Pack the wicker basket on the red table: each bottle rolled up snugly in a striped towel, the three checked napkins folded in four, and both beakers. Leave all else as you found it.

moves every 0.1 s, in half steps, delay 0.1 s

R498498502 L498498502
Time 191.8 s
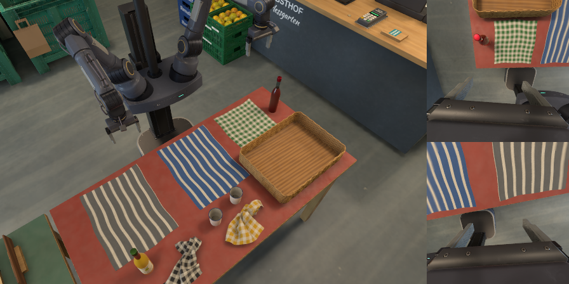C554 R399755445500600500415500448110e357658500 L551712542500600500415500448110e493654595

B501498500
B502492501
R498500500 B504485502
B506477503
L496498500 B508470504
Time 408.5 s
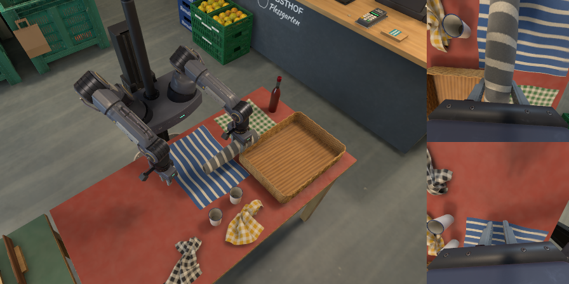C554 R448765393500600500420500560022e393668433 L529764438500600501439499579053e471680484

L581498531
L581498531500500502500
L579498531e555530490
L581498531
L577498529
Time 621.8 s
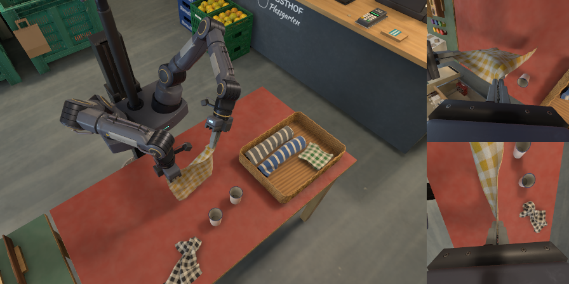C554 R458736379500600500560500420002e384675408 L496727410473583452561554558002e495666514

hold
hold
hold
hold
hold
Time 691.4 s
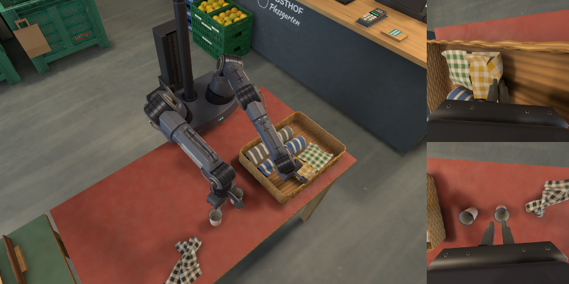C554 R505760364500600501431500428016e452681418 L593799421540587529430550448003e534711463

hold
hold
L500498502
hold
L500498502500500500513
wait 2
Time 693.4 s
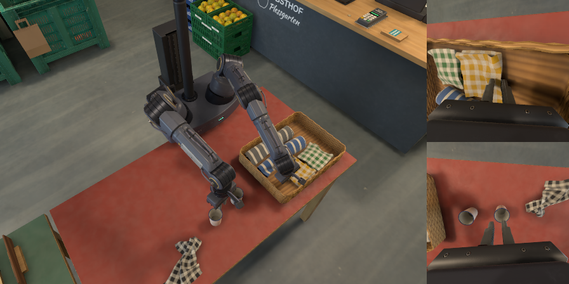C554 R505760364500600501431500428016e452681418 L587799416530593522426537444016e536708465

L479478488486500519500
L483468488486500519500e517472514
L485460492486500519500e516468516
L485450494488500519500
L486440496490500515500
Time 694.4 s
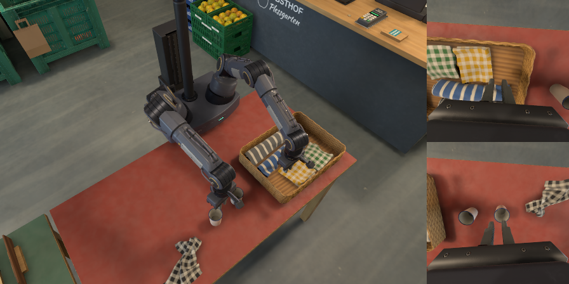C554 R505760364500600501431500428016e452681418 L579769412504600503420505440016e541687477

L487430505495500506500
L490438503495500506500
L494456503
L496472504500500502500
L498486504
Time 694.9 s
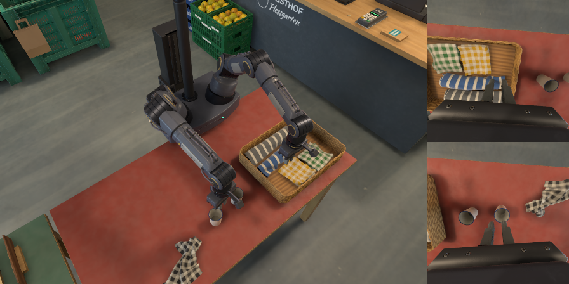C554 R505760364500600501431500428016e452681418 L576756412501600500420501440016e541681481

hold
hold
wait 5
B501497500
B502490500
B503479500
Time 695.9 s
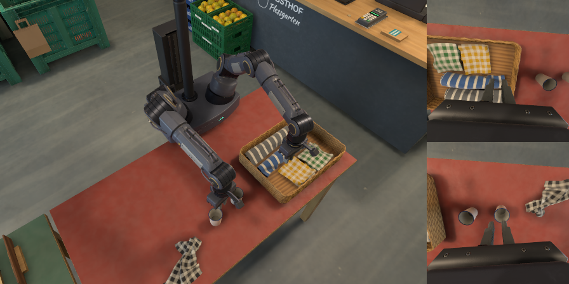C554 R505760364500600500431500428016e451681417 L576755412500600500420500440016e540681480

L496500500 B505468499
B508457499
B509449499
B510443499
B511438499
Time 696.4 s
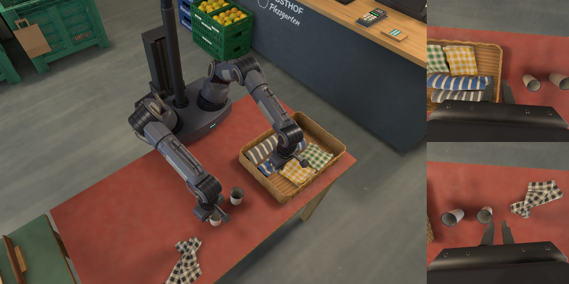C554 R489760347500600501431500428016e434681399 L561755396500600500420500440016e523681462

B511435499
B511437499
B511438499
B510442499
B508449499
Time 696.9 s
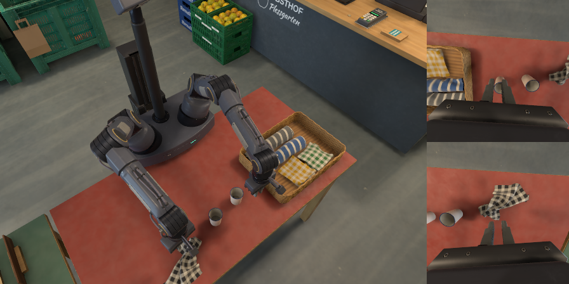C554 R464760321500600501431501428016e409681374 L535755369500600501420501441016e499681436

B507456499
B506465499
B505475499
B502487500
hold
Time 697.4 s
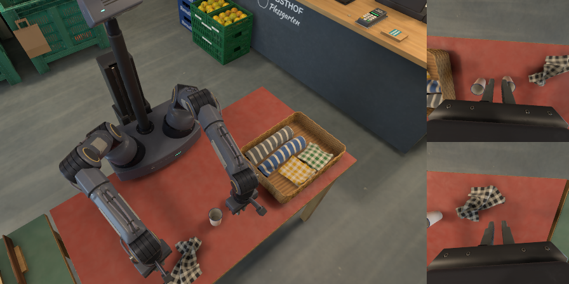C554 R450760307500600501430501428016e397681362 L521755354501600501419501441016e487681424

hold
hold
hold
R506504503500500500520 L498498502
R515510506 L502498504
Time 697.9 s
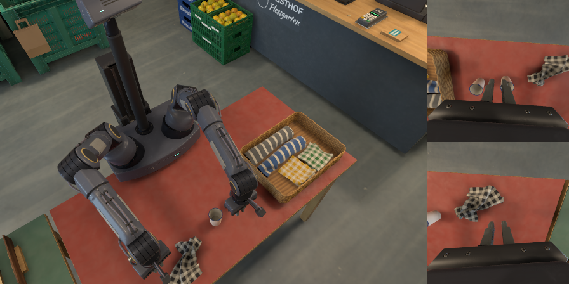C554 R450760307500600501430500428016e397681362 L521755355500600500419501441016e486681424

R528520505500502500500
R536528504
R547538507500504500500
R556544506498504500500
R558548506498504500500
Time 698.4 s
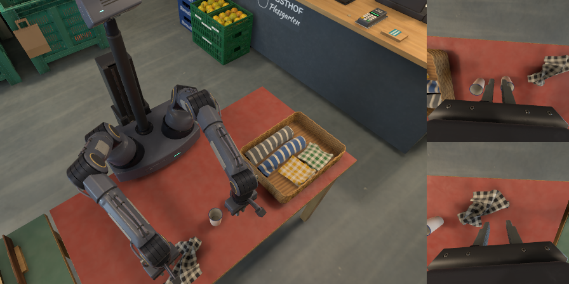C554 R460768308500600501429501430036e406688359 L522755355500600500419501441016e487681424

R557548508498504500500
R552544506
R552546506500502500500
R542546507500504500500
R531544508
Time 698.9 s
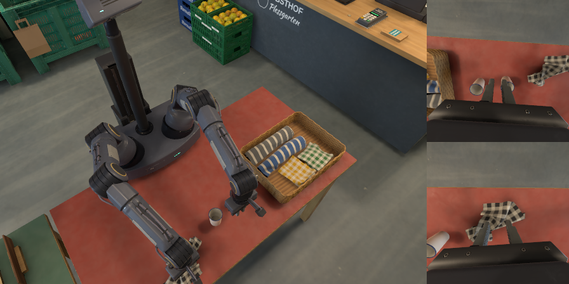C554 R475781309499600501427500432036e419700358 L522755355500600500419501441016e487681424

R520540504
R512542503
R508540503
R506538503
R506534503
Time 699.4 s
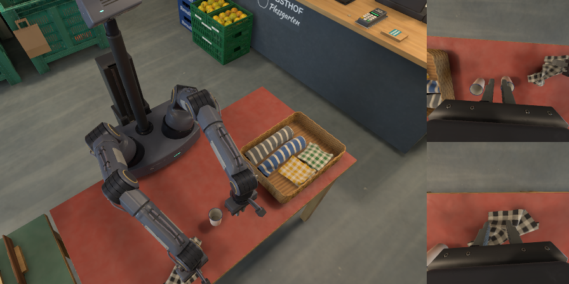C554 R479793310500600500426500433036e423707357 L522755355500600500419500441016e487681424

R504526502
R502518502
R502512502
hold
R500500504
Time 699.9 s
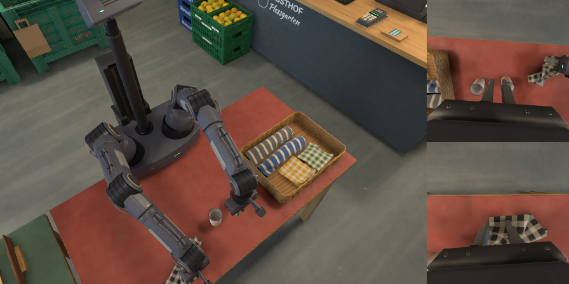C554 R480799310500600500426500433036e425711356 L522755355500600500419500441016e487681424

hold
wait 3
R498498502
R498498500
hold
hold
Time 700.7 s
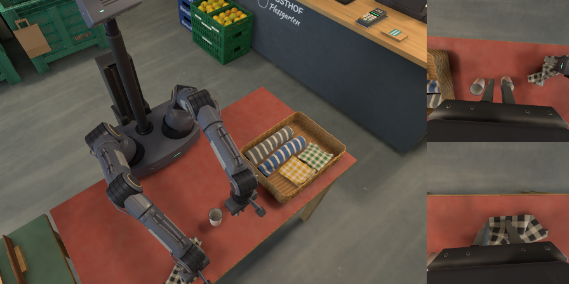C554 R480799310500600500426500433036e424711356 L522755355500600500419500441016e487681424

hold
R500502504
R500506504
R500514504
R500516504498500498500
R502514504
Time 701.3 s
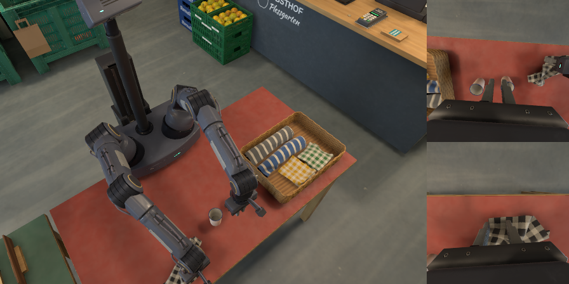C554 R480802310500600500426500433036e425712356 L522755355500600500419500441016e487681424

R502508504
R500504502
R500500502
hold
hold
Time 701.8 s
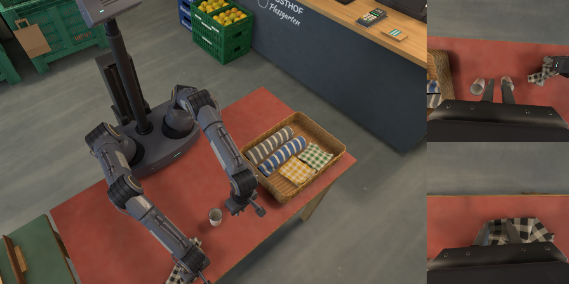C554 R481804310501600500426500433036e425713356 L522755355500600500419500441016e487681424

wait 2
R498500502
R498504502
R500506502
R500506502
R500508502
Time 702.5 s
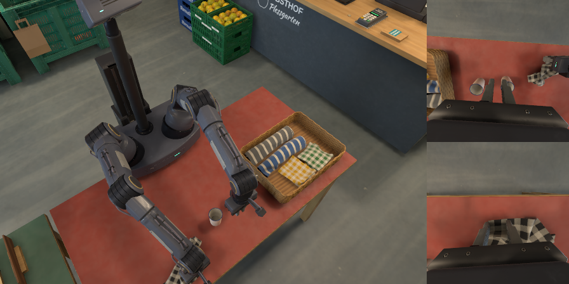C554 R481804310500600500426500433036e425713356 L522755355500600500419500441016e487681424

hold
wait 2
R498508504500500500494
R498506504
R500506502500500500494
hold
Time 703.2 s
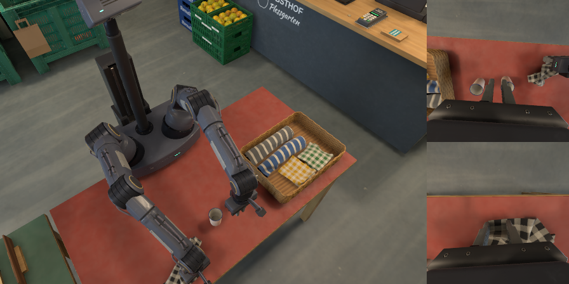C554 R481804310500600500426500433030e425713356 L522755355500600500419500441016e487681424

R498506504500500500494
hold
R498506504500500500494
hold
R498506504500500500494
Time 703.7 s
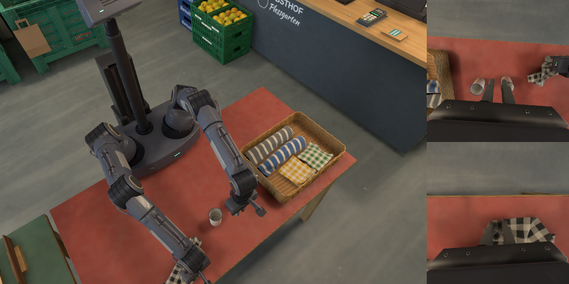C554 R481804310501600499426500433019e425713356 L522755355500600500419500441016e487681424

hold
R498506502502500500496
hold
R498508504500500500497
hold
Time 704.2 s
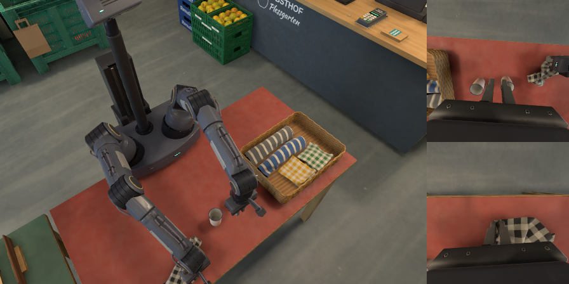C554 R481804310501600500426500433002e425713356 L522755355500600500419500441016e487681424

R500506504500500500497
hold
hold
R500506504500500500504
hold
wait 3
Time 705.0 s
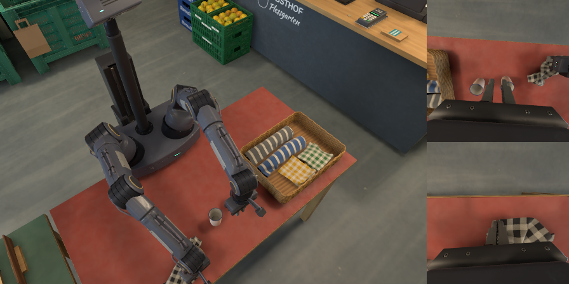C554 R481804310501600499426500433002e425713356 L522755355500600500419500441016e487681424

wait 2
R497500506 L500498502500504500500
R497492506 L500498504500508500500
R498476504 L499498506500512500500
R497462506 L499498506500516500500
R495450506 L499498508500522500500
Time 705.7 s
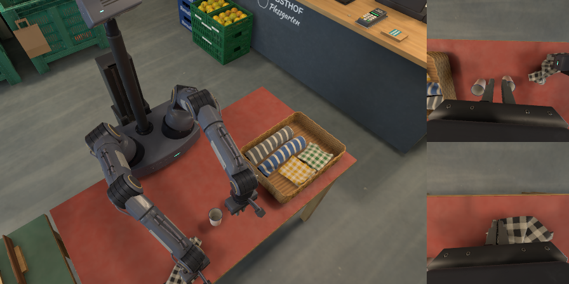C554 R480801310501600500426500433002e424710357 L522755355500600501415501447016e487680424

R495446506 L499498508498528500500
R493444505502502502500 L499498508498528500500
R495444506 L501498508500528500500
R495444506 L501498508500528500500
R495442508 L499498508500528500500
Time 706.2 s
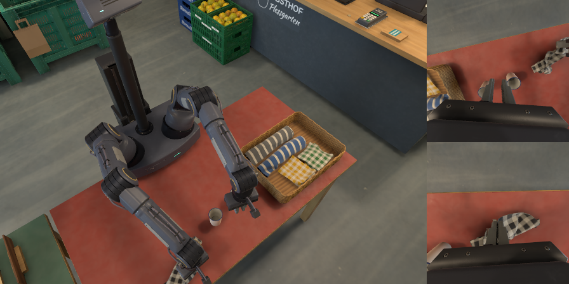C554 R479787311500600500425500434002e422701359 L522755357500600500405500470016e489679427

R493440507 L497498508498528502500
R493442507500502500500 L495498508496526504500
R493444509 L495498508494524503500
R493444509 L493500507491526505500
R491444511502502500500 L489498507489526507500
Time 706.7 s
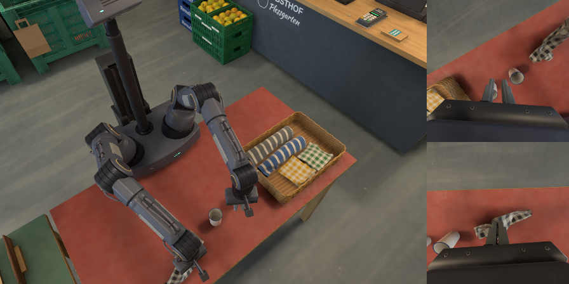C554 R478773313500600500425500434002e419694361 L521755358498600497400498493016e490677429

R491446511 L487498507489524509500
R491444509500502500500 L487498505489522509500
R491444509 L487498505489522509500
R491442509500502500500 L487498507489524509500
R491444511500504500500 L489498507489524507500
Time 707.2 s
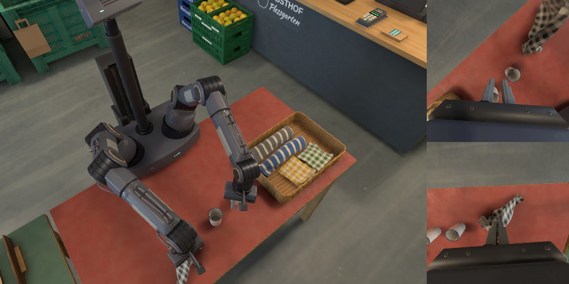C554 R475756315500600501424501435002e415685365 L518755359488598488402490519016e496673436

R491446511 L487498507489524507500
R489444511 L487496507489524509500
R491446511500502502500 L487498507487522509500
R491444511 L487498507487522509500
R488446513500502500500 L483496506485522510500
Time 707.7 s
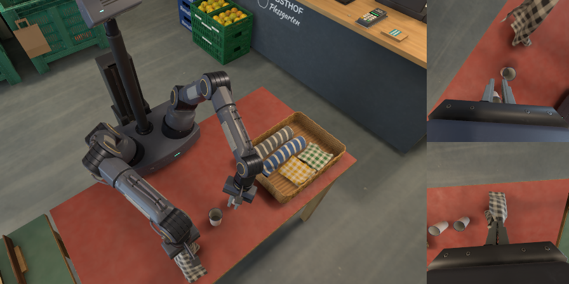C554 R473741318500600500422500437002e413680369 L515754361477595481410487542016e501672441

R486448515500502500500 L482496502481520512500
R486448517500502500500 L480496502479518512500
R484448518500502500500 L478496502476518513500
R484450518 L476496501476518515500
R484448518500502500500 L476494501474518515500
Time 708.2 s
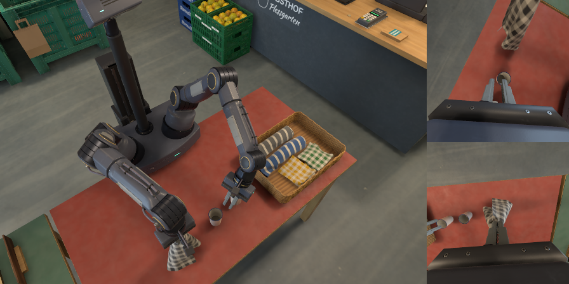C554 R470728321500600500421500438002e410675372 L510754361464588470420487559016e506672447

R484450518 L476494501474516515500
R484450520500502500500 L475494503474516515500
R484452520 L475494503474516515500e527516513
R482450520500502500500 L476494501474516515500e527518511
R481454522 L474494501476514517500
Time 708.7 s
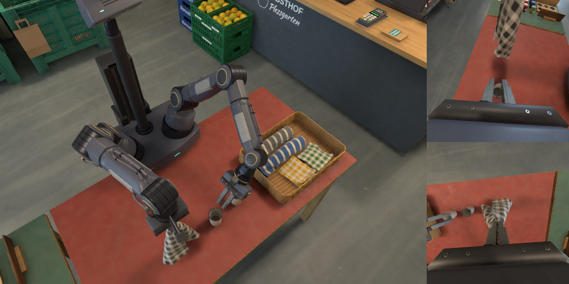C554 R466714326500600500420500440002e407670376 L504753361446573457432493573016e515674453

R481454524 L472494503476510519500
R481458528 L471494505475506521500
R479462528 L472492503477504522500
R479466526 L473492503480502520500
R481472524 L477492504484502518500
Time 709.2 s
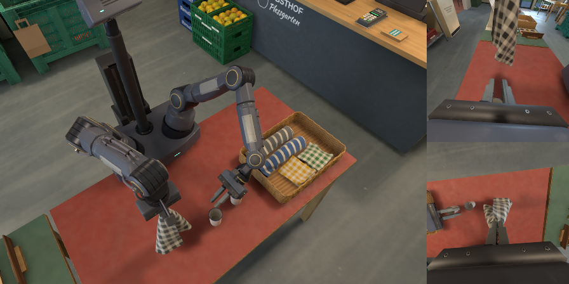C554 R460702332500600500420500440002e402665381 L496751361430549448440499580016e525682458

R488480519500502500500 L486494502488502515500
R493488511 L490496503493502509500
R493492505
hold
hold
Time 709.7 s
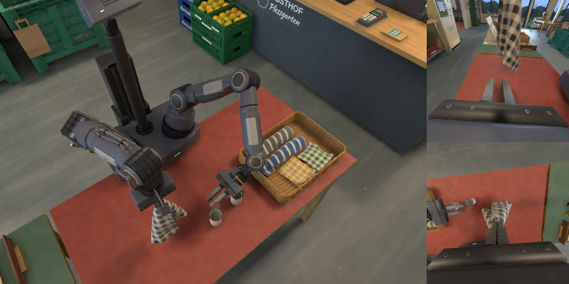C554 R458698336500600500419500441002e400663383 L493750361425538445441500581016e528685459

hold
hold
hold
L496498500
hold
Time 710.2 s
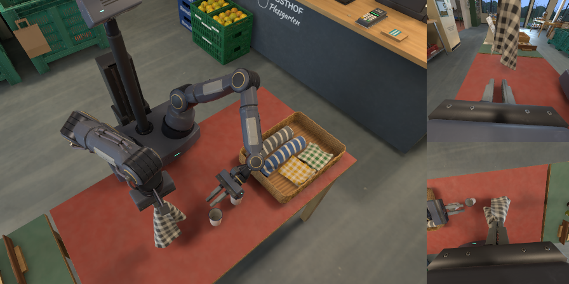C554 R458698336500600500419500441002e400663383 L493750361425538445441500581016e528685459

hold
L498500502
hold
hold
hold
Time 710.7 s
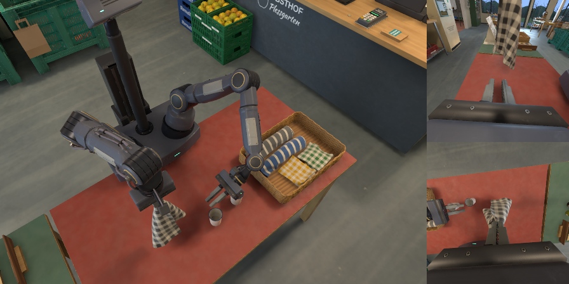C554 R458698336500600500419500441002e400663383 L492750361425538445441500581016e528685459

hold
hold
B494499500
B482497500
R495498506500500500500 B468495500
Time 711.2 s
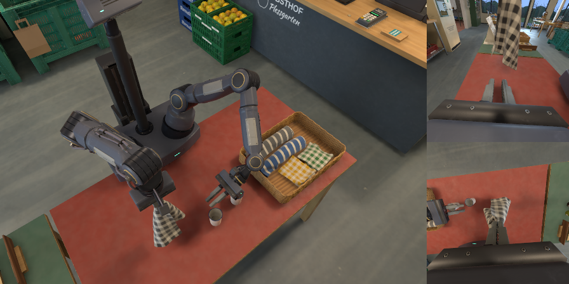C554 R457698336500600501419500441002e397663385 L492751362425538445441500581016e525685461

B456493500
B448492500
B443491500
B443491500
B448492500
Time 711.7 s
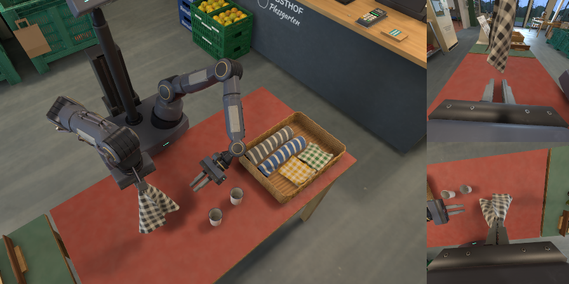C554 R438698356500600500420500441002e377663405 L472750382425538445441500581016e505685482

B456493500
B467495500
B482498500
hold
hold
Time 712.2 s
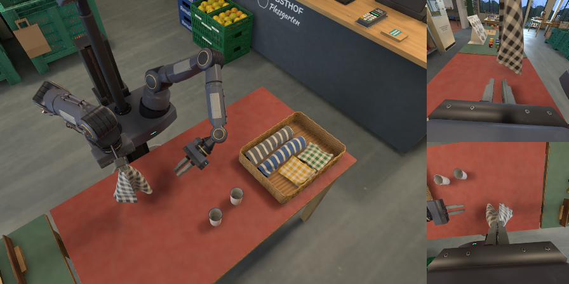C554 R425698369500600500419500441002e367664415 L459750394425538445441500581016e495686492

hold
hold
hold
hold
R498498502
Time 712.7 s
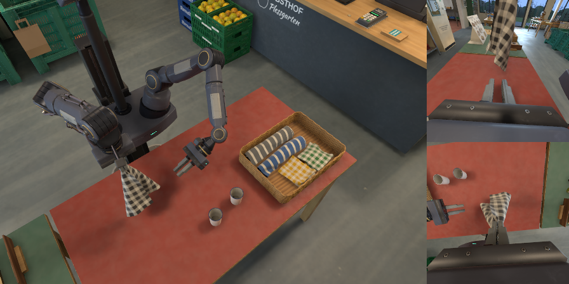C554 R425698369500600500419500441002e367663416 L459750394425538445441500581016e495685492

hold
hold
hold
hold
hold
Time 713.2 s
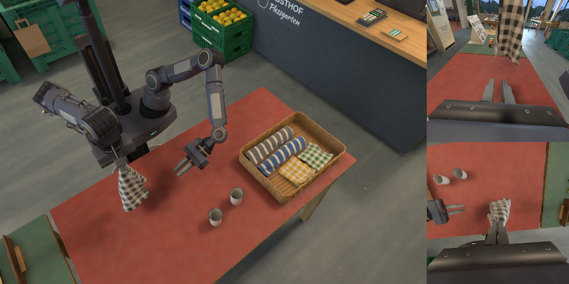C554 R425698369500600500419500441002e367663416 L459750394425538445441500581016e495685492

hold
hold
hold
hold
hold
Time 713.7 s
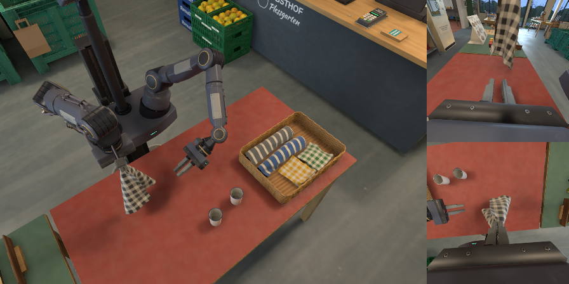C554 R425698369500600500419500441002e367663416 L459750394425538445441500581016e495685492

hold
hold
hold
hold
hold
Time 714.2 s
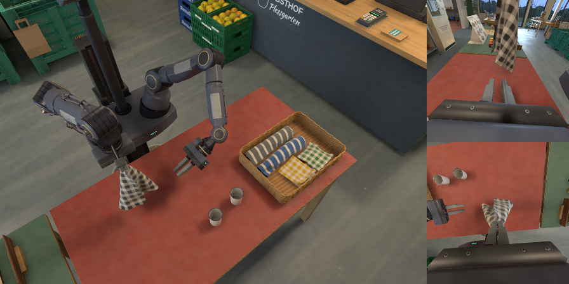C554 R425698369500600500419500441002e367663416 L459750394425538445441500581016e495685492

hold
hold
hold
hold
hold
